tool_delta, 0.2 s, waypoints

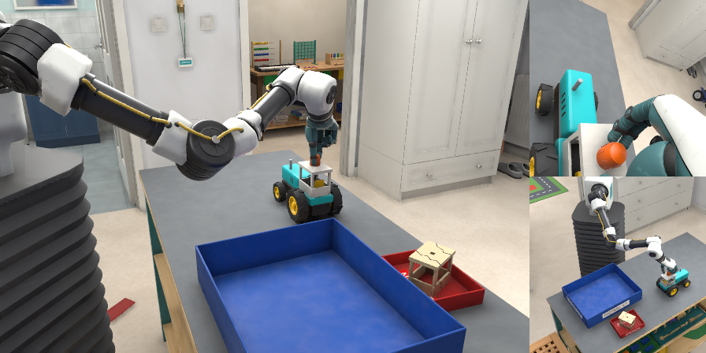R 125 384 1107, 0 100 -1, 21 1 98, 34, tips 15 22 124, 23 71 126, 7 71 125, -10 40 66, -21 39 60. Base. Camera 561, -1 37 93, 100 2 0

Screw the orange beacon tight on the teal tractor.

R499501499499500467501t500500500i500500500m500500500r500500500l501500500 B500500500
